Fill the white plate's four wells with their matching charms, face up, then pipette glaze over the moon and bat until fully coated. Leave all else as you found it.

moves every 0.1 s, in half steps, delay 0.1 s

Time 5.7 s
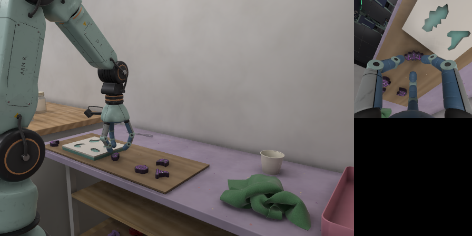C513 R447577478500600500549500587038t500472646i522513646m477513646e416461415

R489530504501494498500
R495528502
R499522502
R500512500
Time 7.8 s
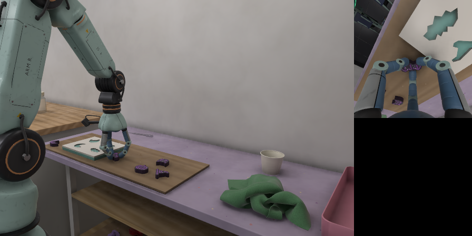C513 R445584479501600500546500589022t500482645i516507645m481510646e418462420

R500472500
R497454501500498500500
R492444503499492502500
R471454510499472502500
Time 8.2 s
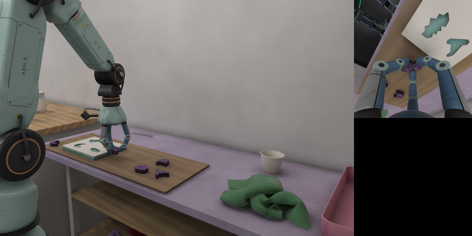C513 R444577479500600500544500590022t500482645i516507645m481510646e417461416

R448472520500450500500t500503499i493499498m508497497
R436486527500438500500t500504499i492498497m509496496
R434498526500436500500t500503499i493498498m508497497
R440514524500440500500t500503499i492498497m509496496
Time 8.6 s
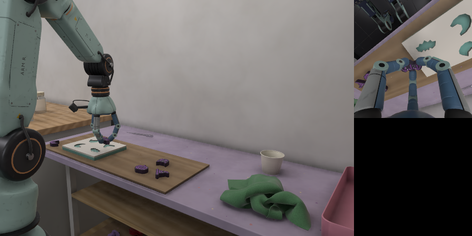C513 R433571484501600500508500600022t500482645i516507645m481510646e415460412

R450528520499450502500t500504498i491497496m510495495
R469532514499470502500
R488528506t500503499i493498497m508496497
R498516499502498501500t500502499i494499497m507497497
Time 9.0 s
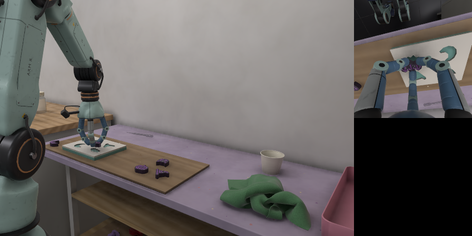C513 R424577487500600500478500598022t500482645i516507645m481510646e416461417

Ri494500498m507498498
R500502500
hold
Rm507497497
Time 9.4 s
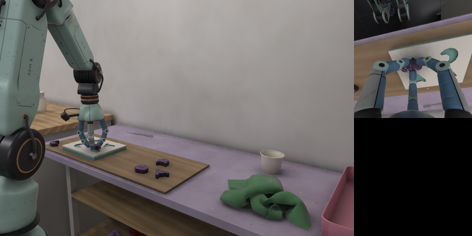C513 R424578487500600500478500597022t500482645i516508645m481511646e417461418

Rt500501500i494499498
hold
hold
R500500500500504500500t500502499
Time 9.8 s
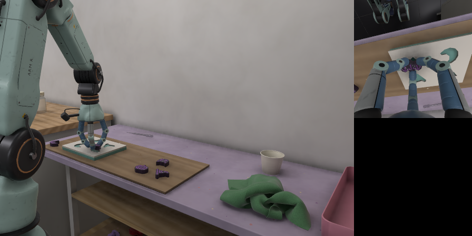C513 R424578487500600500478500597023t500482645i516508645m481510646e417462418

R499500502500510500500
R498502504500516500500
R496504505500524500500
R496506505500524500500
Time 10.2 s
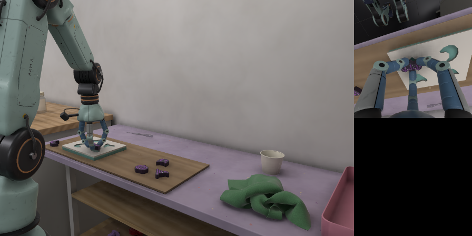C513 R424578488500600500487500599022t500482645i516508645m481510646e417462418

R498506504500518500500
R499506502500510500500
R500506500
R500506500
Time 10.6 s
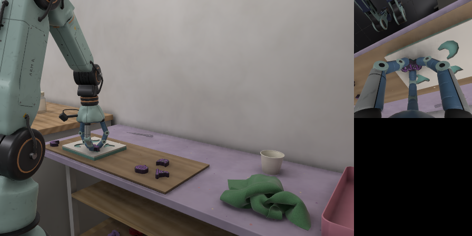C513 R423580488500600500498500600022t500482645i516508645m481510646e417462420

hold
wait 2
Rt500501500i497499499m504499499
Rt500501500i499500500m501500500
Rt500498500i502501500m498501500
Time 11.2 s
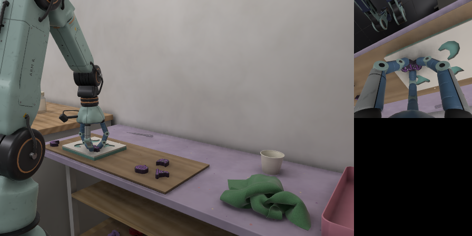C513 R423580488500600500498500600023t500482645i516508645m480511646e417462420

Rt500496500i503502500m497502500
hold
hold
Rt500497501i503503501
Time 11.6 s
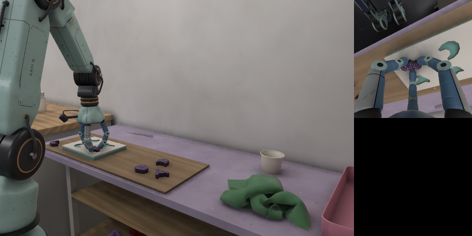C513 R423580488500600500498500600029t500479645i518509645m478512646e417462420

Rt500497501i503503501
Rt500497501i503503501
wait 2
Rt500499500i502501500
hold
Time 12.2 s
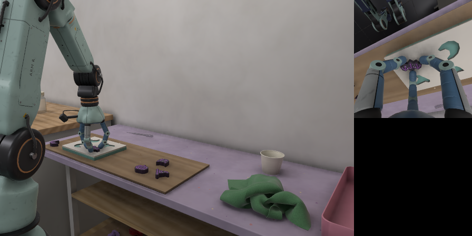C513 R423580488500600500498500600035t500475646i522513646m477513646e417462420

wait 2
R500486500t500496500i503502500m497502500
R500470500
R501454498
R506442496500496500500m499501500
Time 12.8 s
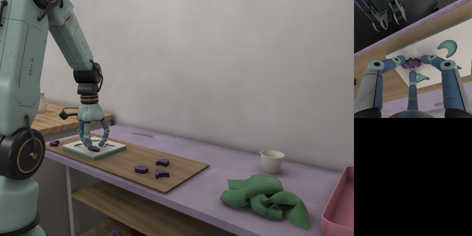C513 R423577488500600500498500600041t500472646i525514646m475514646e417462418

R529448492500478500500t500499500
R554460484497460501500
R573476478498446499500
R581492475498438499500
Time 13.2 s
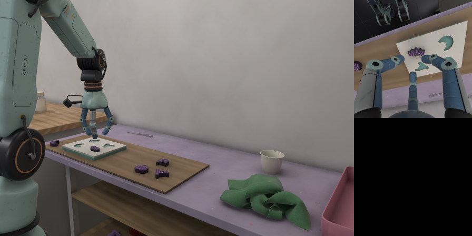C513 R429566486500600500482500598043t500470646i526515646m474515647e415460411

R588500474498432499500
R588502474498432499500
R589502472499432497500
R586500473499434497500
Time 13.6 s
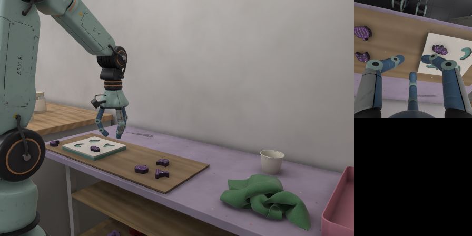C513 R448565481499600500438499578044t500470646i526515646m474515647e414460412

R588502474499434497500
R591506473499432497500
R591514473497434496500
R588522474497436496500
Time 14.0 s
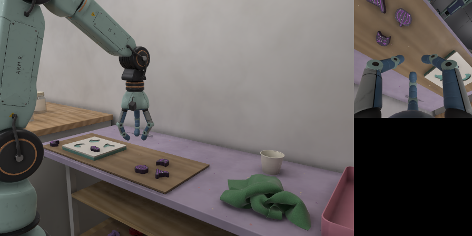C513 R467566475499600501408499539044t500470646i526515646m474515647e417461416

R583532476498444499500
R572538479498456499500
R554534484499470497500
R534528490499482497500
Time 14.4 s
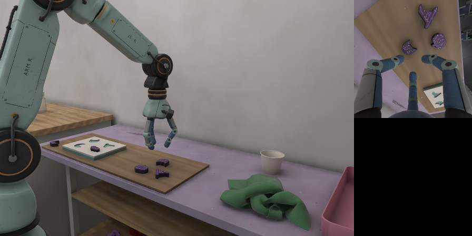C513 R485572470499600500400499498044t500470646i526515646m474515647e426464423

R516516494
hold
R500502500
R500502500500500500500
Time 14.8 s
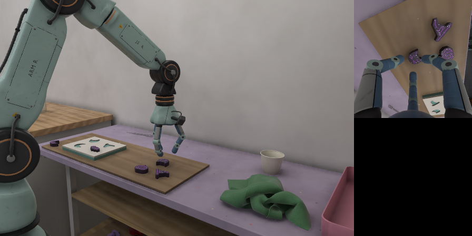C513 R489575468500600500401500490044t500470646i526515646m474515647e429466425

hold
hold
R497510501500498500500
R495520502
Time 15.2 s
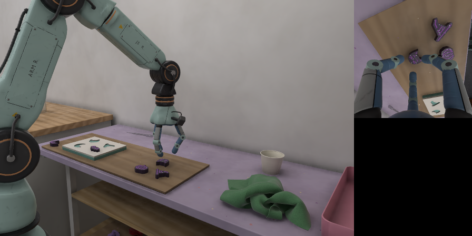C513 R489576468500600500401500490044t500470646i526515646m474515647e429466425

R496526503
R496528503
R497526501
R500520500500498500500
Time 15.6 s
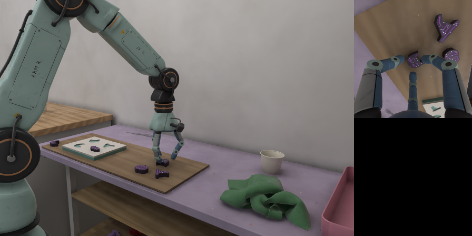C513 R488582469500600500401500489044t500470646i526515646m474515647e431467427

hold
R500502500
hold
R500500500
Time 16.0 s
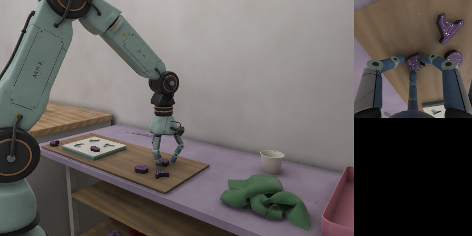C513 R488584469500600500401500488044t500470646i526515646m474515647e432467427

Rt500504500i496498500m504498500
hold
Rt500504500m504498500
Rt500504500i496498500m504498500
Rt500504500m504498500
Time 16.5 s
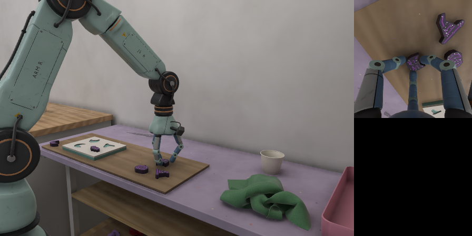C513 R488584469500600500401500488036t500474646i522513646m478513647e432467427

Rt500504500i497498500m504497500
Rt500499500i499499500m500499500
Rt500503499i496498498m504497498
Rt500506498i492495497m508495496
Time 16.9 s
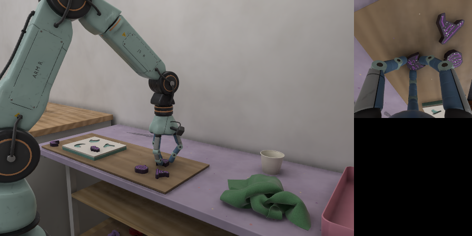C513 R488584469500600500401500488031t500476647i520512647m480511647e432467427

Rt500509496i489494495m512494494
Rm511495495
Rt500508497
hold
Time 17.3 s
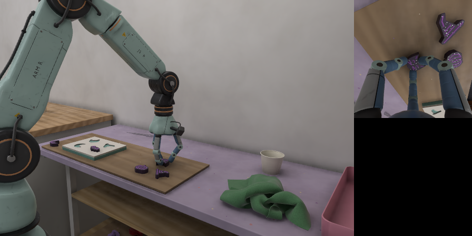C513 R488584469500600500401500488028t500478646i519511646m481511646e432467427

hold
R500486500
R500468500
R495450502501504498500
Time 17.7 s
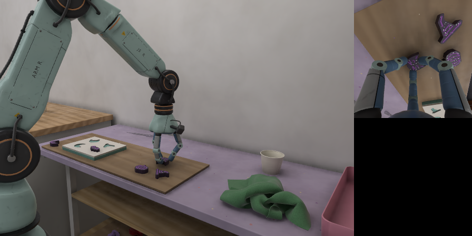C513 R488581469500600500401500488028t500478646i519511646m482511646e432467427

R488442507500514500500
R465454521500536500500
R446476534502556501500
R436492540502568501500
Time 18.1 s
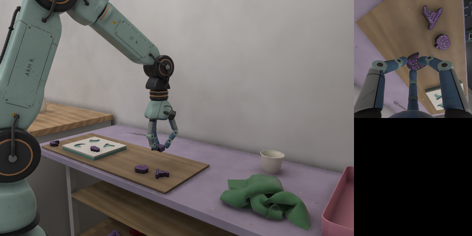C513 R483571472500600500400500507028t500478646i519511646m482511646e426464423

R433498541502572501500
R435500542502570501500
R435500542501570503500
R433502541501572503500
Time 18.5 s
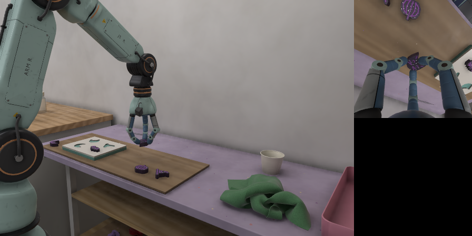C513 R469570481501600500417501556028t500478646i519511646m482511646e422463422

R435502542502570501500
R435500542502570501500
R435500542502570501500
R435500542502570501500
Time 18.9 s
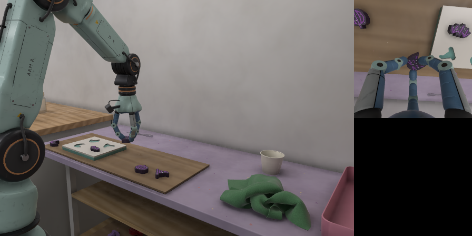C513 R454571490501600500457501590028t500478646i519511646m482511646e420463422

R433500541503572504500
R434500539503570504500
R433500541502572501500
R435500542502570501500
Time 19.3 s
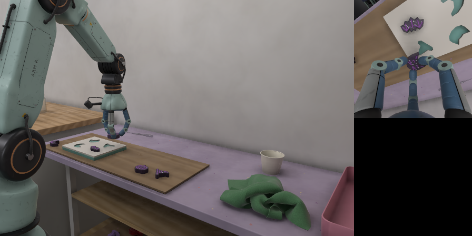C513 R440571499501600500509500600028t500478646i519511646m482511646e420464425

R435500542504570502500
R435500542503570504500
R435502542501570503500
R442514538502564501500
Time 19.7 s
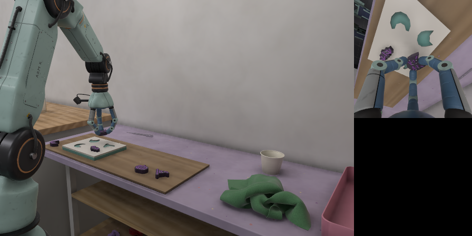C513 R426571508500600500558500581028t500478646i519511646m482511646e419465431

R448526535502558501500
R468532520502536501500
R488530507502514501500
R497518501t500506497i492494496m507496497
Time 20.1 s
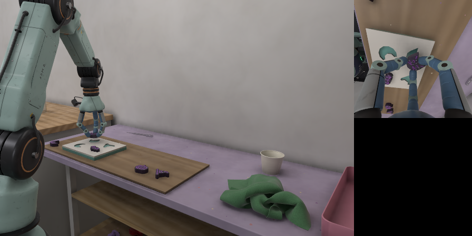C513 R416576514501600500582499557028t500478646i519511646m482511646e417468439

Rt500505498i493495497m506497498
hold
Ri493496497
hold
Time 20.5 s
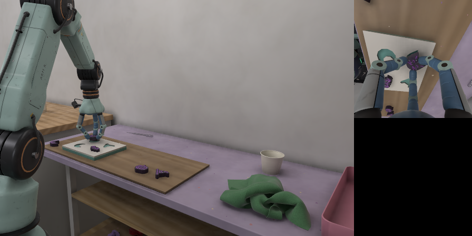C513 R416578514500600500582499557029t500477646i519511646m481511646e417468440

hold
R501502498499500502500
R502506496
R501510498499500502500
R500510500
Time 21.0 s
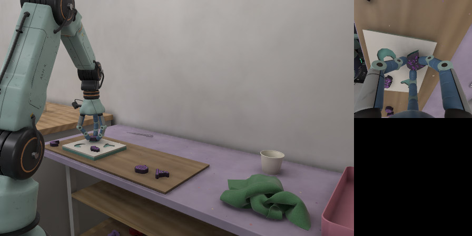C513 R416578514500600500582500557029t500478646i519511646m481511646e417468440

R500508500
R500508500
R500506500
R500504500
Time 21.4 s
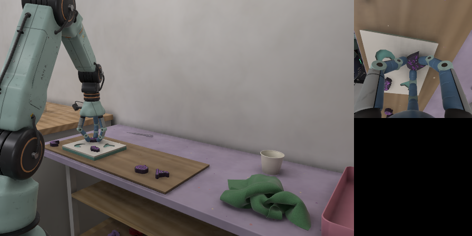C513 R416580514499600500582501557029t500478646i519511646m481511646e417469441

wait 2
Rt500503499i496498498m503498499
Rt500499500i499500500m500499500
Rt500498500i502501500m498501500
Rt500496500i503502500m496502500
hold
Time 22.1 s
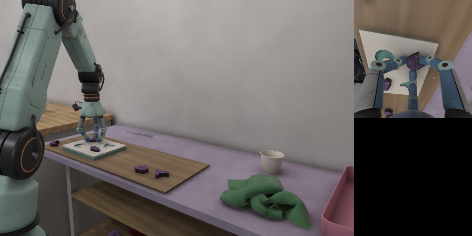C513 R416581514499600500582501557031t500476646i521512646m480511646e417469441

hold
Ri502501500
hold
Rt500499500m498502500
hold
Rt500498500m498502501
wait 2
Rt500501500
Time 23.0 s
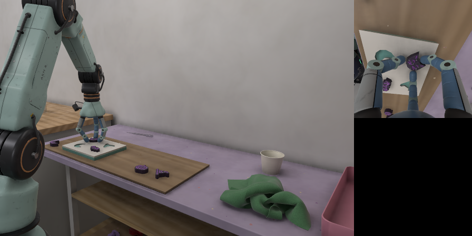C513 R416581514499600500582501557038t500472646i523513646m477514646e417469441

Rm499500501
R500494500t500499500m500500501
R500480500t500502500i495497499m505497499
R500464500t500506498i491495497m510494496
R500448500t500508497i490494496m510494495
R485442499500490500500t500499501i502501501m499501501
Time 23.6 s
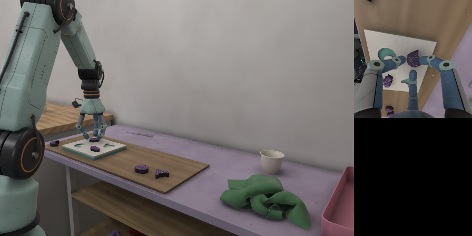C513 R416576514499600500582501557030t500475645i519511645m481511645e417468439

R457448497500474500500t500499501i501500501m499500501
R431466496500458500500t500496502i504502503m495503503
R411484497500444500500t500499501i504502502m495503502
R400500496500438500500
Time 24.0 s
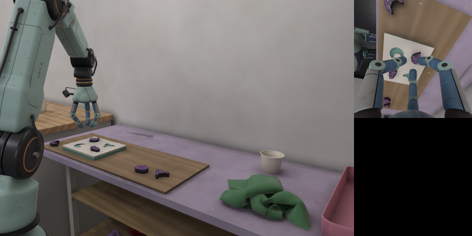C513 R408566513499600500571500571027t500476645i518510645m483510645e415466434

R400512496498438499500
R407524495500444500500
R419536497499454502500
R441540498499468502500
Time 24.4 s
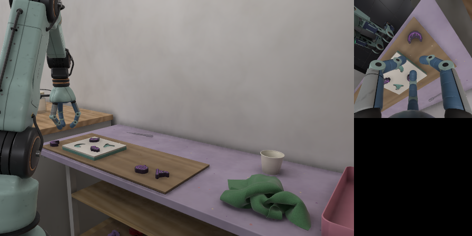C513 R387568512501600500533500595034t500475646i522512646m479513647e411466437

R462536500499480502500
R480526499502490501500
hold
hold
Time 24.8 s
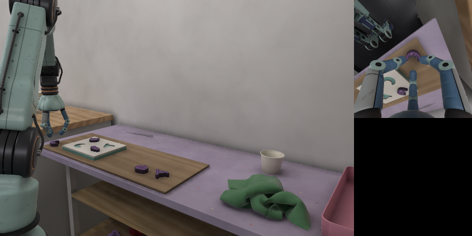C513 R377575512500600500516500599034t500475646i522512646m479513647e407468442

hold
hold
hold
R495510497499502502500
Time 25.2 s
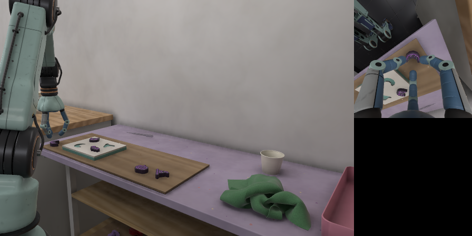C513 R377575512500600500516500599034t500475646i522512646m479513647e407468442

R489520495499504502500
R488528497500504500500
R490530497500504500500
R496526498
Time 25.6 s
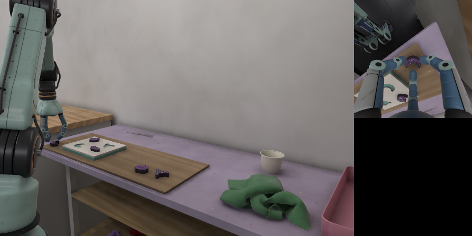C513 R375580511500600500518500598034t500475646i522512646m479513647e406469443

R500520500
R500512500
hold
hold
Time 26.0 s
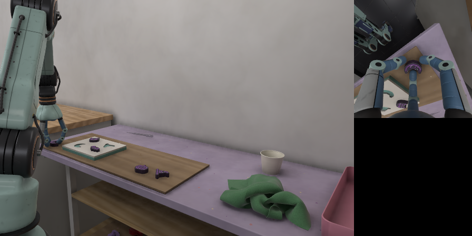C513 R375584511500600500519500598034t500475646i522512646m479513647e405470446

hold
Rt500504500i496498500m504497500
hold
Rt500504500i496498500m504497500
Rt500504500i496498500m505497500
Rt500504500i496498500
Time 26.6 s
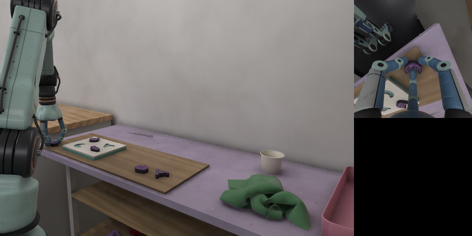C513 R375584511499600500519500598026t500479646i518510647m482510647e405470446

Rt500504500i496498500m505498500
Rt500500499i499500499m502499499
Rt500503498i495497497m506497497
Rt500506497i490495495m510494495
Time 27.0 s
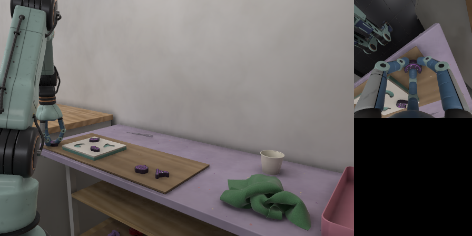C513 R375584511500600500519500598021t500482647i516509647m485509647e405470446

Rt500508497i488494495m511494494
Ri489495495m511494494
hold
hold
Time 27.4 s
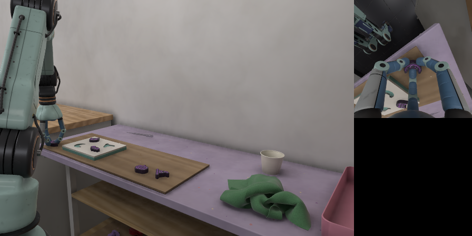C513 R375584511499600500519500598018t500483646i515508646m485508647e405470446

R500486500
R500468500
R505450498500502500500
R513442495500506500500
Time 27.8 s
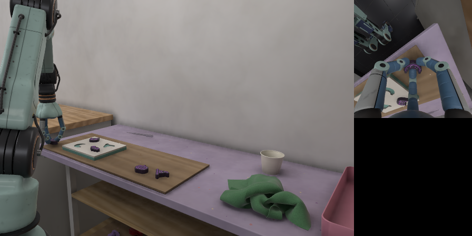C513 R375580511499600500519500598018t500483646i515508646m485508646e406469444

R543454485500522500500
R572474475498538499500
R588490469498544499500
R593500469500546500500
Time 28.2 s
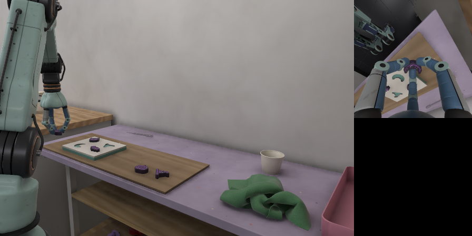C513 R384571508499600500534500594018t500483646i515508646m485508646e410466435

R585514470500544500500
R568526475499534497500
R539532488499520497500
R515530496
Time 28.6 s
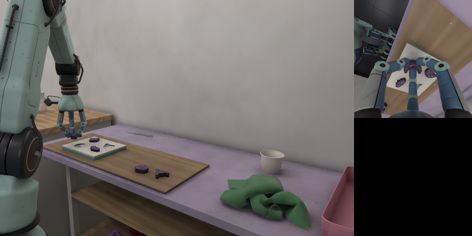C513 R402573502499600500561500579018t500483646i515508646m485508646e415464429

R503520499
hold
hold
hold
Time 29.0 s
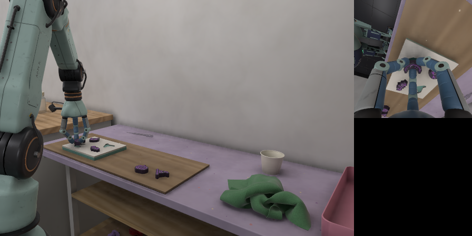C513 R404578501500600500564500577018t500483646i515508646m485508646e415464430

hold
R500500500500498500500
R500504500500492500500
R499508502501490498500
R499508502
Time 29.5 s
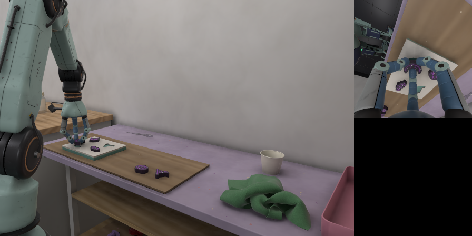C513 R404578501500600500561500579018t500483646i515508646m485508646e415464430

R500508500500496500500
R501508498
R500506500
R500504500
